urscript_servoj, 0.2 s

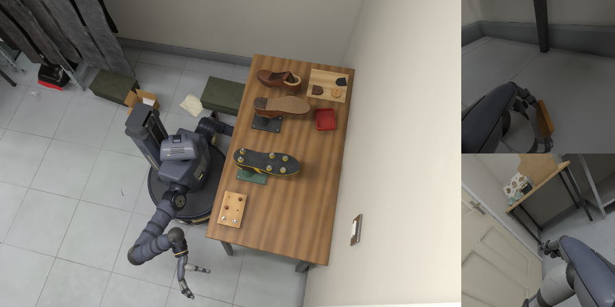R joints 36 103 16 115 -126 98 -47, 394 -559 794, 94 -19 -29, -22 -97 -6, 96, tips 15 -12 123, 21 106 124, 4 106 125, -13 107 122, -28 104 102. L joints -19 28 6 98 2 -42 80, 437 433 45, 39 -25 -89, -53 -85 0, 36, tips 14 -11 124, 15 -80 125, 6 -45 64, -10 -42 58, -22 -42 52. Torso joints 61. Base. Camera 646 -564 2378, -20 35 -92, 93 36 -7
servoj([0.6338, 1.7930, 0.2856, 2.0061, -2.2070, 1.7181, -0.8193]) # right
rq_move(0) # right
set_thumb([0.015, -0.012, 0.123]) # right
set_index([0.021, 0.106, 0.124]) # right
set_middle([0.004, 0.106, 0.125]) # right
set_ring([-0.013, 0.107, 0.122]) # right
set_little([-0.028, 0.104, 0.102]) # right
servoj([-0.3388, 0.4847, 0.1060, 1.7091, 0.0374, -0.7264, 1.3898]) # left
rq_move(159) # left
set_thumb([0.014, -0.011, 0.124]) # left
set_index([0.015, -0.080, 0.125]) # left
set_middle([0.006, -0.045, 0.064]) # left
set_ring([-0.010, -0.042, 0.058]) # left
set_little([-0.022, -0.042, 0.052]) # left
set_torso([0.061])
set_base([0.000, 0.000, 0.0000])

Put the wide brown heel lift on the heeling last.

servoj([0.6321, 1.7949, 0.2866, 2.0051, -2.2057, 1.7173, -0.8187]) # right
servoj([-0.4103, 0.4697, 0.1471, 1.6434, 0.0874, -0.4073, 1.4805]) # left
rq_move(200) # left
set_thumb([0.015, -0.019, 0.123]) # left
set_index([0.016, -0.072, 0.125]) # left
set_ring([-0.010, -0.041, 0.059]) # left
set_base([0.000, 0.000, 0.0003])
